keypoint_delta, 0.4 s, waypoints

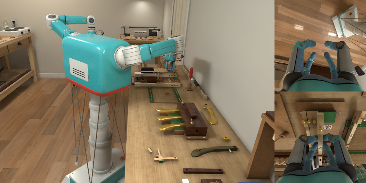R 262 511 1569, -2 100 0, -70 -1 -72, 15, tips 0 -14 122, 15 0 122, 0 15 122, -14 0 122. L -368 392 1791, 0 100 1, 90 0 -44, 35, tips 0 25 123, 25 0 123, 0 -24 123, -24 0 123. Base. Camera 1460, 1 41 91, 100 -2 0

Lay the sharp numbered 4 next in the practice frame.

R501511500488500489509500511t500511494i483498490m503486492r515498492 L500500500504500498496500502i501500500m500500500r500500500
